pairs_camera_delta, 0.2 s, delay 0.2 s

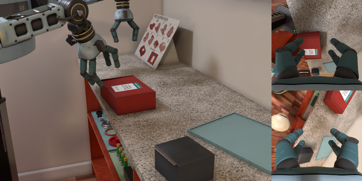R -95 -55 1003, 32 70 63, 54 -69 49, 69, tips 18 -42 131, 19 43 131, -19 42 131, -19 -43 131. L -48 -236 1510, 7 98 16, 97 -11 22, 69, tips 19 43 131, 19 -42 131, -19 -42 131, -19 42 131. Base. Camera 1389, -3 -94 -33

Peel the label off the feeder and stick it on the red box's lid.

done
